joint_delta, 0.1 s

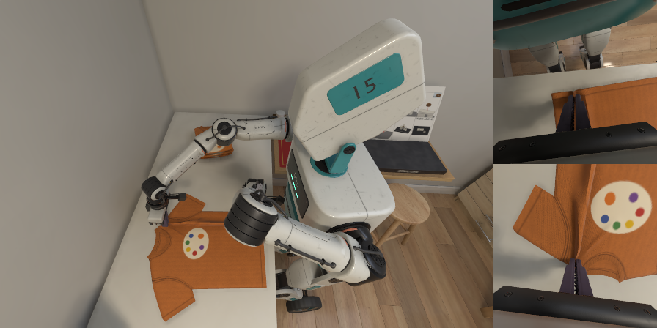R joints 95 0 -119 44 -70 70 -134, 627 -57 801, 12 -1 -99, 9 100 0, 3. L joints 124 -8 -124 118 116 -43 98, 248 -24 802, -7 1 -100, 9 100 0, 5. Torso joints 288. Base. Camera 344 383 1675, -7 -64 -77, -100 9 1

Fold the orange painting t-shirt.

R514497507496506517497497 L522518515509527486481502 B500500500
